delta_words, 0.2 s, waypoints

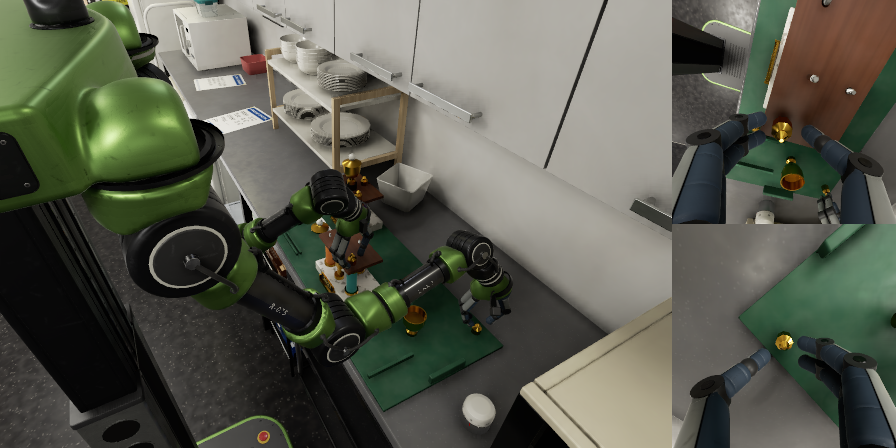R 350 796 630, 0 100 0, -100 0 8, 29, tips 0 -24 145, 12 23 146, -12 23 146. L 38 692 744, 1 100 -1, 76 0 65, 38, tips 0 28 145, 12 -27 147, -12 -27 146. Base. Camera 1856, 0 62 78, 100 1 0

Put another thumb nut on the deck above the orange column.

R right 1 down 29 near 1 tipaway 0 open 1t500500500i500500500m500500500 L left 11 up 26 away 16 ccw 2 open 1t500500500i500500500m500500500 B500500500
